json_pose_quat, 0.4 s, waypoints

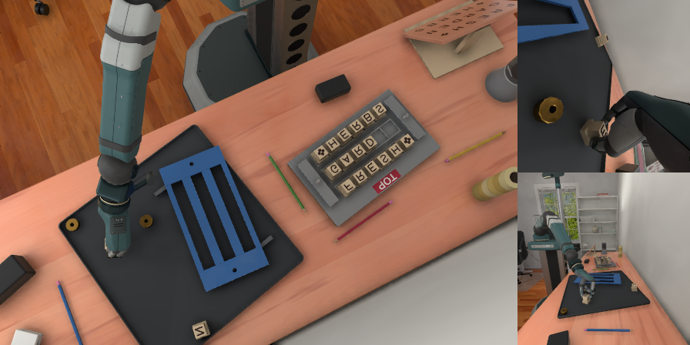R 610 527 786, 48 -8 -87, 24 97 5, 12, tips 15 28 124, 15 66 125, 6 44 73. Base. Camera 340 768 1849, -10 -22 -97, -90 44 0
{"arm": {"position": [0.610, 0.527, 0.786], "rotation": [0.254, 0.122, 0.960, -0.008], "gripper": 0.012, "thumb": [0.015, 0.028, 0.124], "index": [0.015, 0.066, 0.125], "middle": [0.006, 0.044, 0.073]}, "base": [0.000, 0.000, 0.000]}

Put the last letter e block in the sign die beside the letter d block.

{"arm": {"position": [0.609, 0.526, 0.785], "rotation": [0.428, 0.005, 0.903, 0.021], "gripper": 0.010, "thumb": [0.015, 0.029, 0.124], "index": [0.015, 0.065, 0.125]}}
